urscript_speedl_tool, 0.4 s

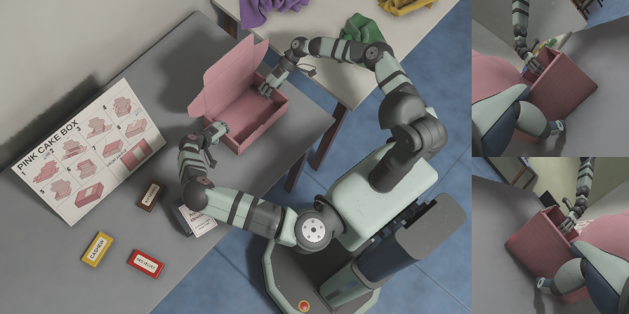R 155 1563 882, -18 97 -17, -72 -25 -65, 28, tips 12 20 104, 17 60 105, 4 61 105, -11 65 102. L -20 1563 707, 15 97 18, -62 24 -75, 27, tips 12 -21 104, 18 -60 105, 4 -60 105, -11 -65 102. Base. Camera 1585, 2 93 38, 100 -2 0

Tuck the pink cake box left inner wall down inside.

speedl(in_tool([0.001, 0.018, -0.072, 0.00, 0.00, 0.00]), a=5) # right
rq_move(43) # right
set_thumb([0.000, -0.038, 0.002]) # right
set_index([0.000, 0.033, 0.000]) # right
set_middle([0.000, 0.036, 0.002]) # right
set_ring([0.002, 0.048, -0.002]) # right
speedl(in_tool([0.001, -0.016, -0.071, 0.00, 0.00, 0.00]), a=5) # left
rq_move(46) # left
set_thumb([0.000, 0.038, 0.000]) # left
set_index([0.000, -0.033, 0.001]) # left
set_middle([0.000, -0.037, 0.000]) # left
set_ring([0.000, -0.038, -0.004]) # left
set_base([0.000, 0.000, 0.000])
